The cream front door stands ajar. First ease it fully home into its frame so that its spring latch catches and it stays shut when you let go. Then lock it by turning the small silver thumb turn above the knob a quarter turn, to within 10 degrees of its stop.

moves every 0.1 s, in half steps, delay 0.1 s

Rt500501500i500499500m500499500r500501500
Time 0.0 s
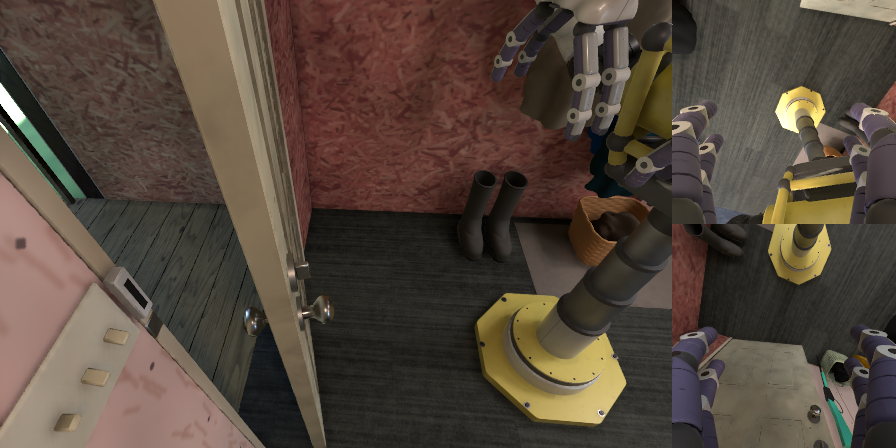C548 R600596419500600500528500404201t529383735i529616735m471616735r471384735e603516537 L630599334500600500472500596202t529617735i529383734m471383734r471617734e717519254

R494502497500496502500t500512500i500488500m500488500r500512500
R487502490499488504500e479512493
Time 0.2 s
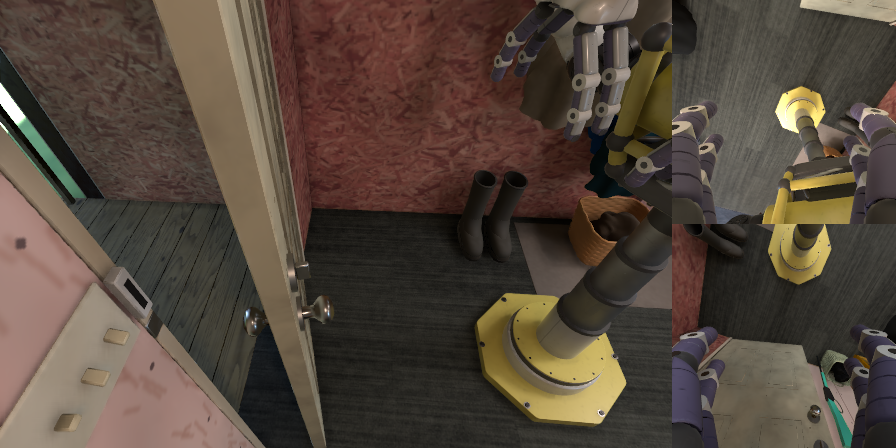C548 R600596419500600500529500404201t529384735i529616735m471616735r471384735e603516537 L630599334500600500472500596202t529617735i529383734m471383734r471617734e717519254

R472506480499476508500t500510500i500489500m500489500r500511500e456524484
R456510470498464512500t500506499i500490499m500490499r500510499e451524475
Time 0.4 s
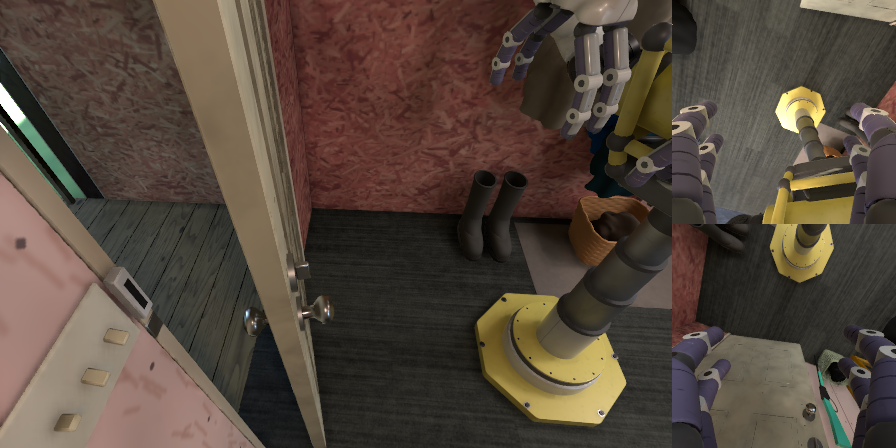C548 R598596417498600499535500406184t529395735i529605735m471605735r471395735e601517536 L631599334500600500472500596202t529617735i529383734m471383734r471617734e717519254

R445512460500454516500t500505500i500489500m500489500r500511500
R436512453501446520500t500506500i500489500m500489500r500511500
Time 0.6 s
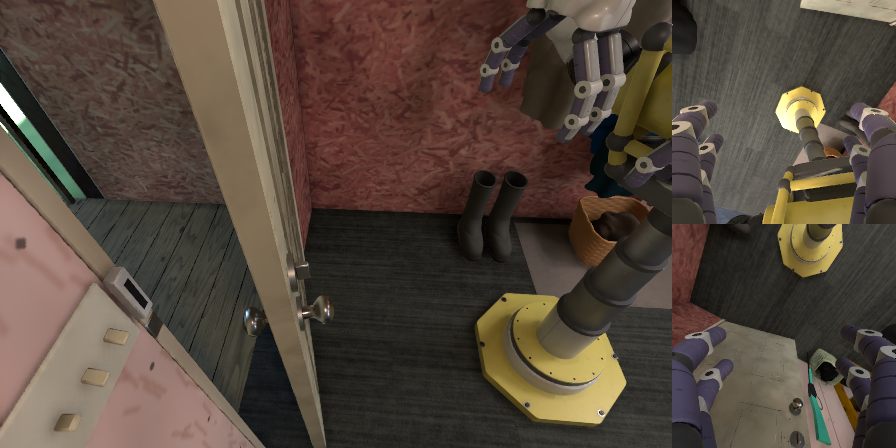C548 R592598414493600498549502413175t529398735i529599735m471599735r471401735e596519533 L630599334500600500472500596202t529617735i529383734m471383734r471617734e717519254

R430514448503442523500t500507500i500489500m500489500r500512500
R427516447505440525500t500508500i500489500m500489500r500511500
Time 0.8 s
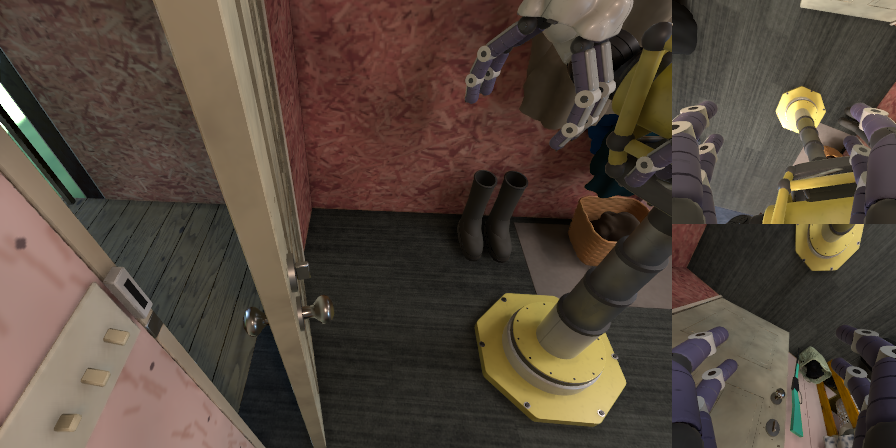C548 R585599408486599498567508426165t529402735i529592735m471592735r471408735e591521529 L631599334500600500472500596202t529617735i529383734m471383734r471617734e717519254

R423514445506438527500t500508500i500489500m500489500r500511500e475510462
R425514445508442527500t500509500i500489500m500489500r500511500e479506463
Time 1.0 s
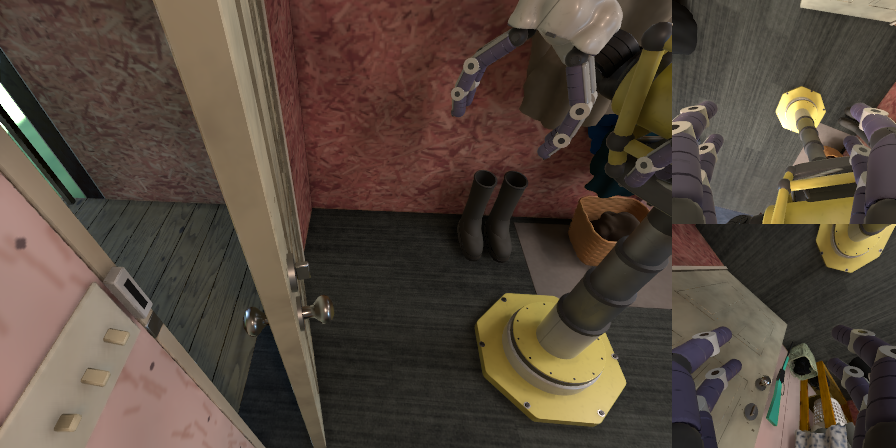C548 R576601402479598496582516445152t529407735i529585735m471585735r471415735e587523524 L630599334500600500472500596202t529617735i529383734m471383734r471617734e717519254

R427514445512442530500t500509500i500488500m500488500r500512500e479508463
R426514447514442530500t500509500i500489500m500489500r500512500e479510463
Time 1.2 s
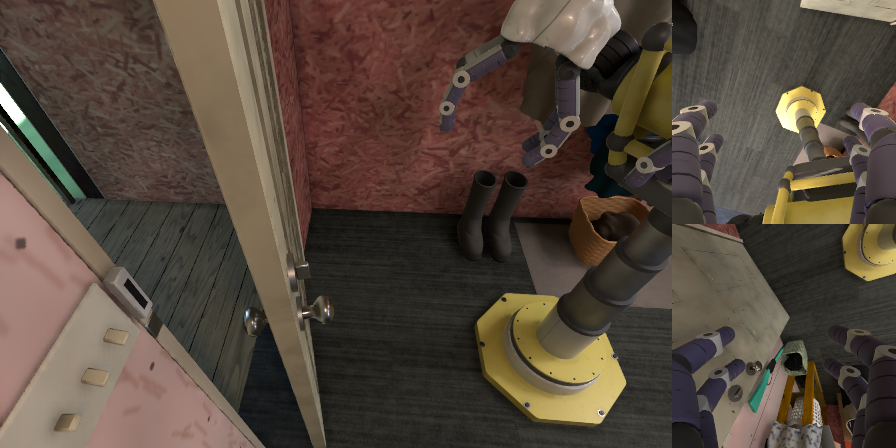C548 R567602396471595495591526466140t529413735i529579735m471579735r471421735e584524519 L631599334500600500472500596202t529617735i529383734m471383734r471617734e717519254

R427516447516444530500t500509500i500488500m500488500r500512500e481510463
R425516445518444531500t500510500i500488500m500488500r500512500e481508463
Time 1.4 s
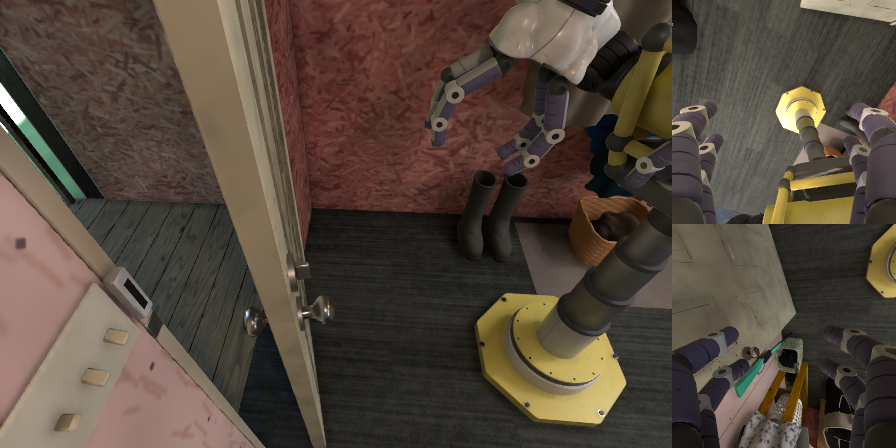C548 R558604390463593494593536489128t529418735i529572735m471572735r471429735e581525514 L630599334500600500472500596202t529617735i529383734m471383734r471617734e717519254

R425516445520444531500t500510500i500488500m500488500r500512500e481508461
R423514445524444532500t500510500i500488500m500488500r500512500e485508462
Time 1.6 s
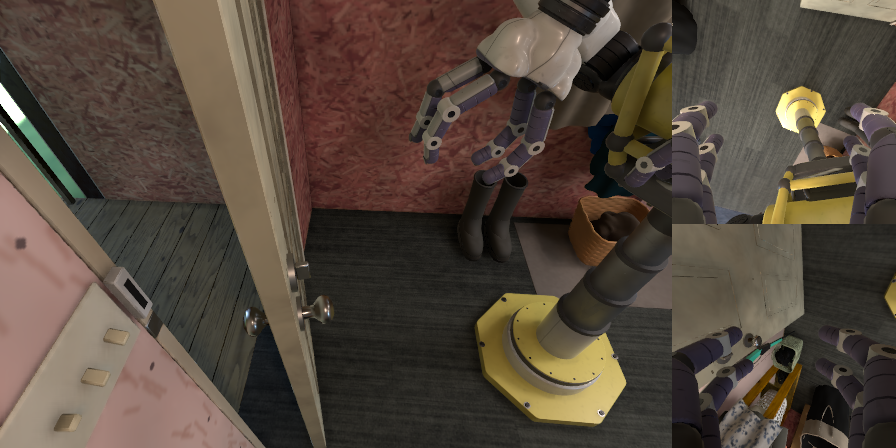C548 R550606384455589492588545513114t529425735i529565735m471565735r471436735e579527509 L630599334500600500472500596202t529617735i529383734m471383734r471617734e717519254

R425516447526446532500t500510500i500488500m500488500r500512500e488508458
R425516447528448532500t500511500i500488500m500488500r500512500e488508458
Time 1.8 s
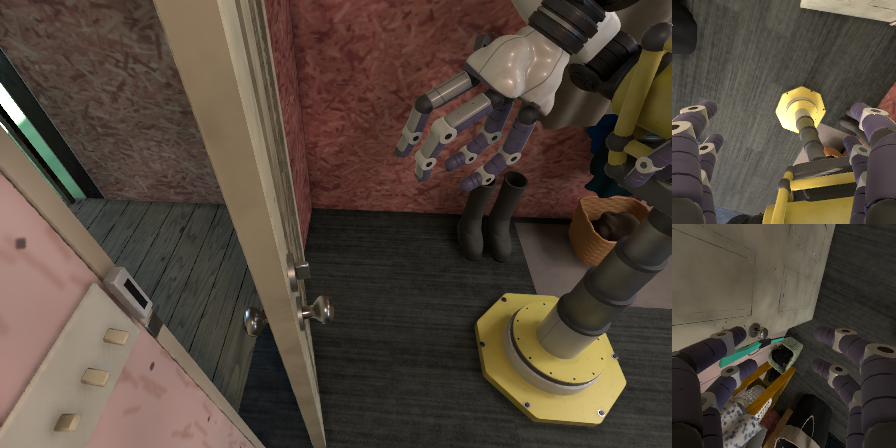C548 R541607378448585491577551537101t529431735i529558735m471558735r471443735e576528504 L630599334500600500472500596202t529617735i529383734m471383734r471617734e717519254

R425514447530450532500t500512500i500488500m500488500r500512500e490504456
R425516447532452535500t500512500i500488500m500488500r500512500e492504454
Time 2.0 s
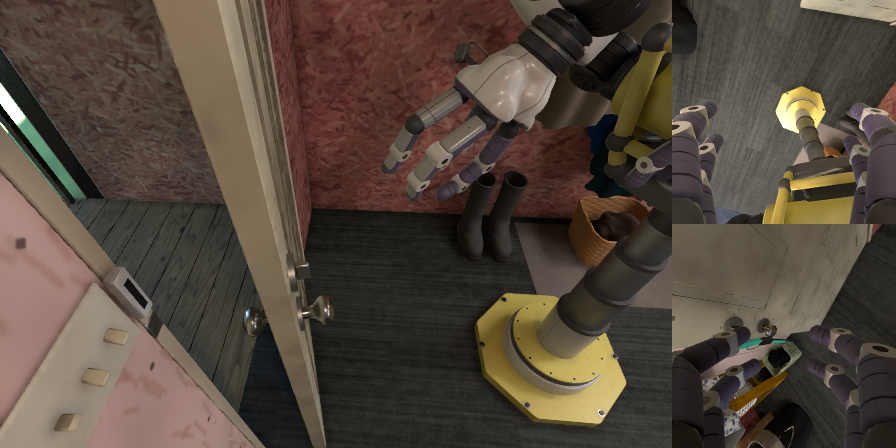C548 R532609372441580490563553557087t529438735i529551735m471551735r471450735e575529499 L630599334500600500472500596202t529617735i529383734m471383734r471617734e717519254

R423516445534452535500t500512500i500487500m500487500r500513500e493504451
R425516445536454533500t500512500i500487500m500487500r500513500e495506449
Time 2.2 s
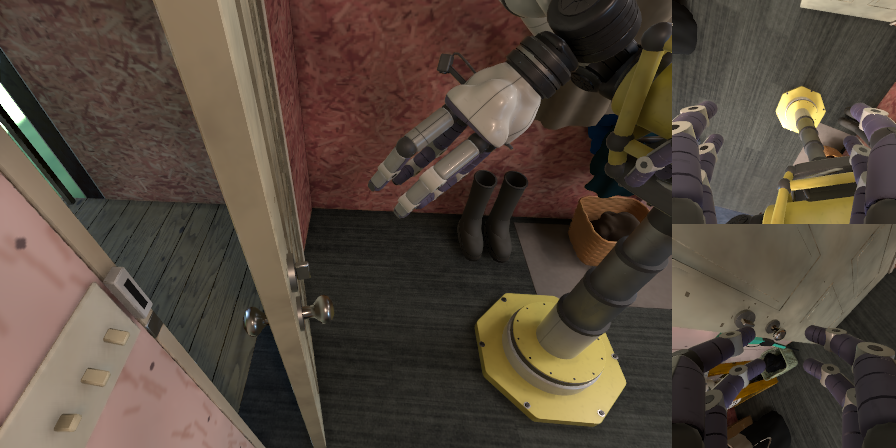C548 R523610366434575489545550574072t529446735i529543735m471543735r471457735e574529493 L630599334500600500472500596202t529617735i529383734m471383734r471617734e717519254

R425516447540456534500t500512500i500487500m500487500r500513500e497506445
R428516450540460534500t500512500i500488500m500488500r500511500e499506445
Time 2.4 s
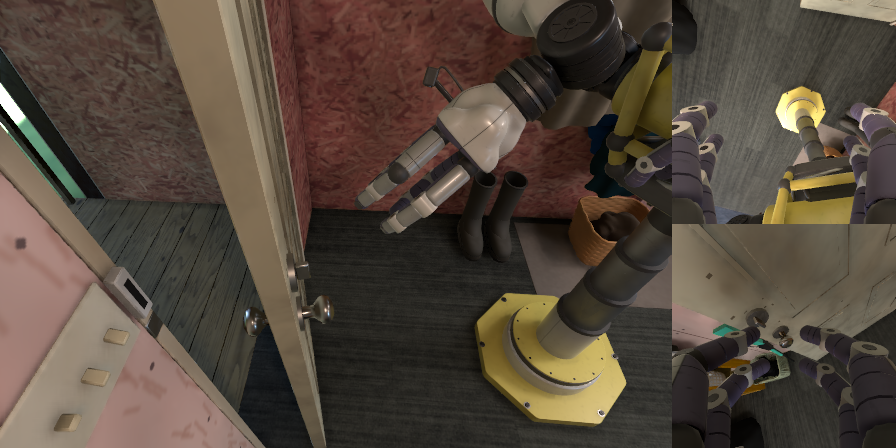C548 R515612360428569488525541588056t529453735i529535735m471535735r471465735e573530487 L630599334500600500472500596202t529617735i529383734m471383734r471617734e717519254

R434512453536464531500t500512500i500494500m500494500r500506500e501504450
R439512457535468527500t500512500i500496500m500496500r500504500e501504452
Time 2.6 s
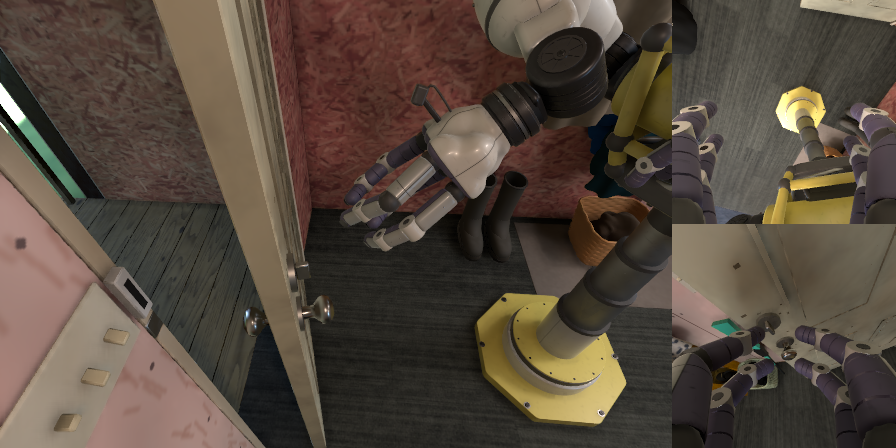C548 R507613354423562488508528596042t529461735i529528735m471528735r471472735e573531480 L630599334500600500472500596202t529617735i529383734m471383734r471617734e717519254

R445510462531474524500t500503500e502504456
R456510470525480522500t500506498i500487496m500487496r500512496e503504464
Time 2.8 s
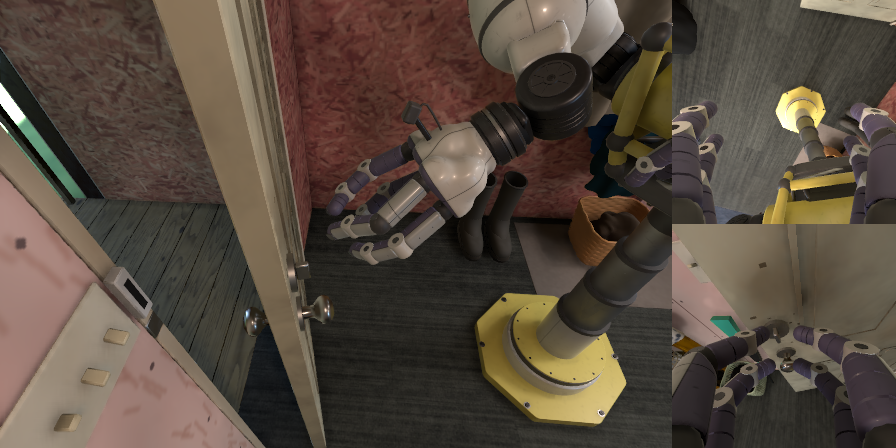C548 R500614350419557488495515599033t529468735i529527735m471527735r471474735e573531474 L630599334500600500472500596202t529617735i529383734m471383734r471617734e717519254

R469508478518484517500t500505500i500499500m500499500r500501500
R480502487511490510500t500508498i500491497m500491497r500508497
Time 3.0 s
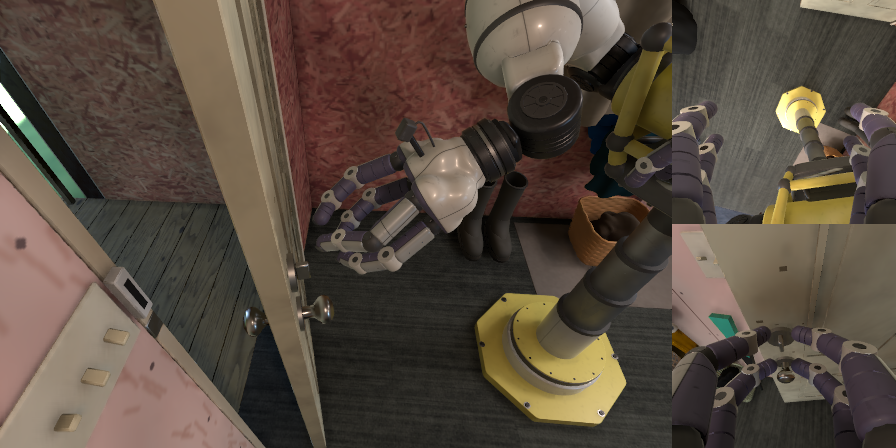C548 R495616346416553487488504599025t529470734i529521733m471521733r471479733e573532469 L630599334500600500472500596202t529617735i529383734m471383734r471617734e717519254

R489500494505494505500t500513496i500486494m500486494r500514494
Rt500501501i500505501m500505501r500495501
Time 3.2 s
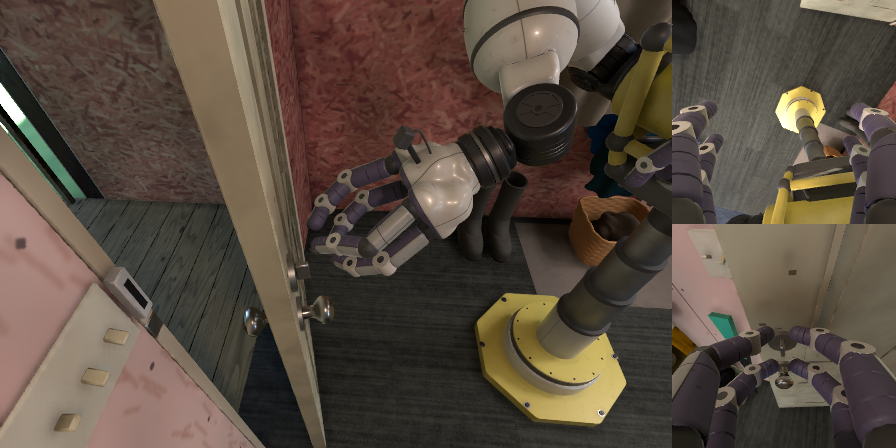C548 R493616345415551487485500599019t529475733i529519733m471519733r471480733e573533467 L630599334500600500472500596202t529617735i529383734m471383734r471617734e717519254

Rr500491503
Rt500494503
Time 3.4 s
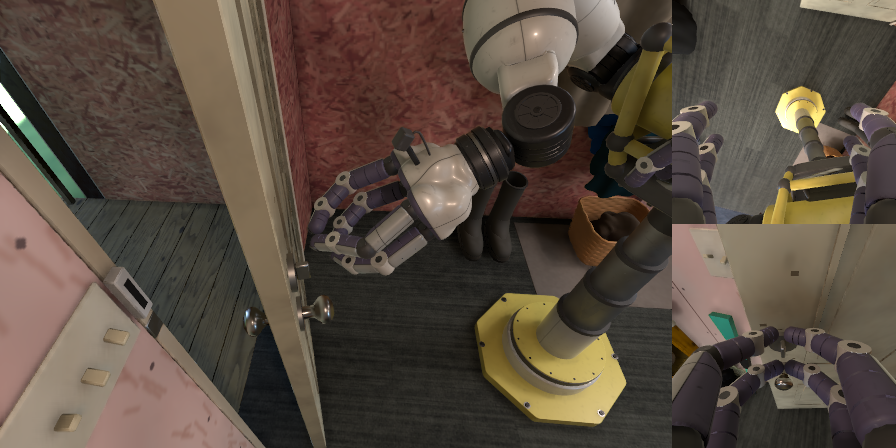C548 R493616345415550486484500599012t529478733i529516731m471517731r471483731e573533467 L630599334500600500472500596202t529617735i529383734m471383734r471617734e717519254

hold
R488500496t500497500i500503501m500503501r500496501
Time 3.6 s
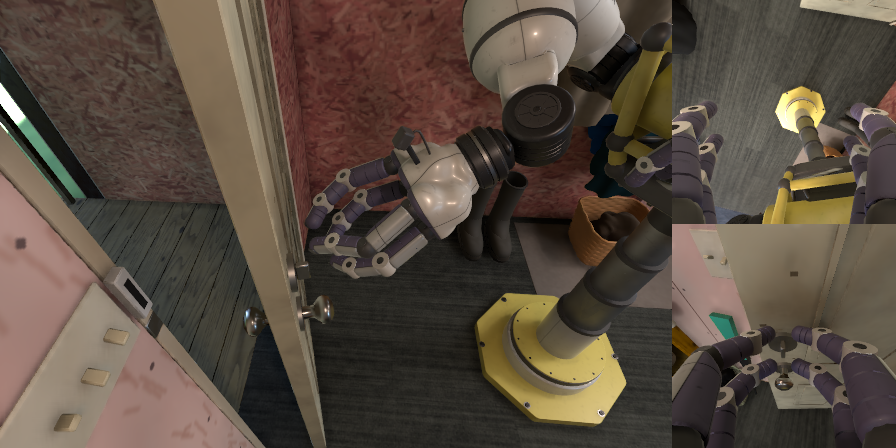C548 R493616345415550486484500599024t529475735i529525734m471525734r471475734e573533467 L630599334500600500472500596202t529617735i529383734m471383734r471617734e717519254

R471502490r500497500
R461502489i500502500m500502500
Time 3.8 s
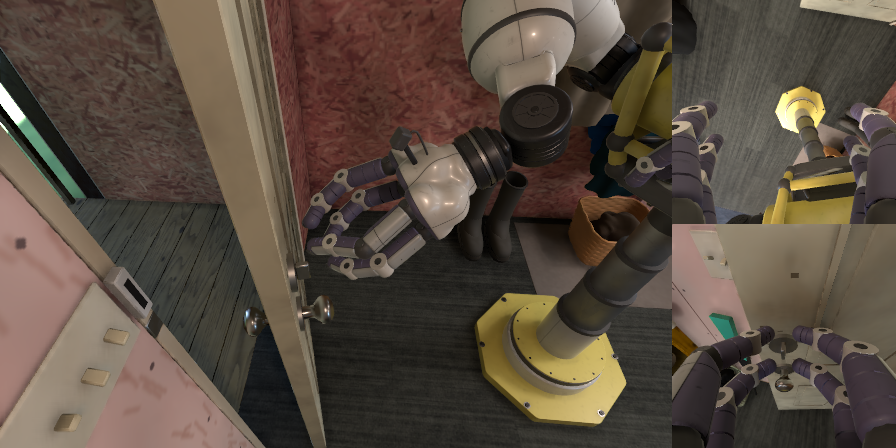C548 R491616344415550486484500599027t529473735i529526735m471526735r471474735e573533467 L631599334500600500472500596202t529617735i529383734m471383734r471617734e717519254

R463500491
R471500494
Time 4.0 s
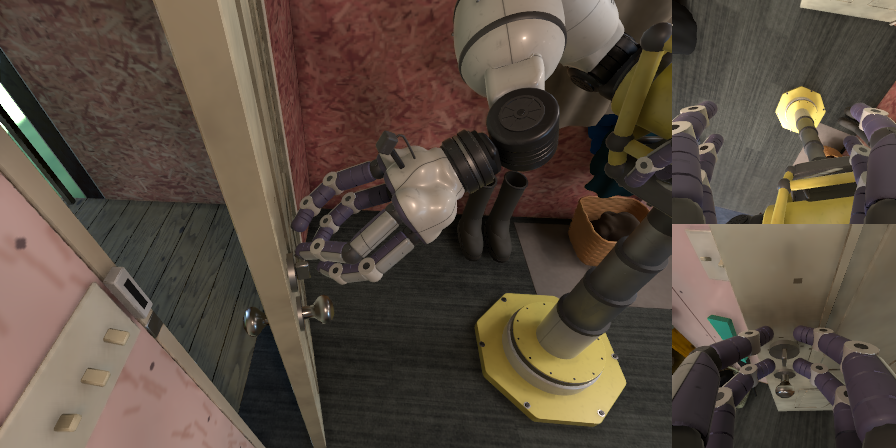C548 R487616343415551487484500599029t529472735i529527735m471527735r471472734e572535466 L630599334500600500472500596202t529617735i529383734m471383734r471617734e717519254

R477500495500500502500e488516498
R477500495e480528501
